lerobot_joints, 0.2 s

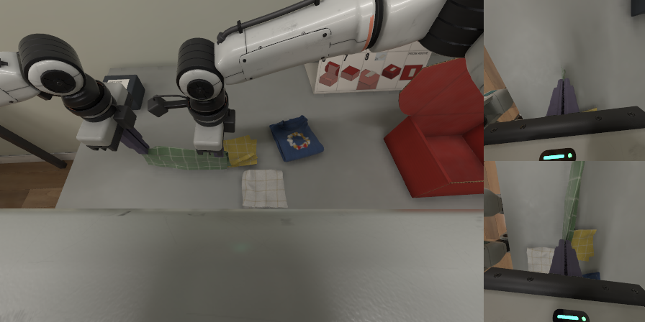R joints 98 1 -108 96 91 -71 6, 393 60 131, 10 2 -99, 99 -4 10, 2. L joints 76 63 -84 122 76 -85 -33, 403 261 132, 10 0 -100, 99 -4 10, 2. Torso joints 396. Base. Head 0 62. Camera 134 0 565, 47 0 -88, 0 -100 0
{"right_j1.pos": 98.3, "right_j2.pos": 1.5, "right_j3.pos": -107.5, "right_j4.pos": 95.9, "right_j5.pos": 90.8, "right_j6.pos": -71.5, "right_j7.pos": 6.0, "right_grip.pos": 2, "left_j1.pos": 76.2, "left_j2.pos": 62.8, "left_j3.pos": -84.3, "left_j4.pos": 121.7, "left_j5.pos": 76.5, "left_j6.pos": -84.7, "left_j7.pos": -33.4, "left_grip.pos": 2, "t1.pos": 395.6, "forward.pos": 0.0, "left.pos": 0.0, "turn_left.pos": 0.0, "pan.pos": 0.1, "tilt.pos": 62.0}

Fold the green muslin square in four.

{"right_j1.pos": 99.5, "right_j2.pos": 3.2, "right_j3.pos": -108.9, "right_j4.pos": 98.1, "right_j5.pos": 90.2, "right_j6.pos": -70.8, "right_j7.pos": 6.0, "right_grip.pos": 0, "left_j1.pos": 76.1, "left_j2.pos": 60.6, "left_j3.pos": -84.5, "left_j4.pos": 122.4, "left_j5.pos": 75.1, "left_j6.pos": -84.8, "left_j7.pos": -30.2, "left_grip.pos": 0, "t1.pos": 397.6, "forward.pos": -0.1, "left.pos": 0.0, "turn_left.pos": 0.0, "pan.pos": 0.0, "tilt.pos": 61.9}
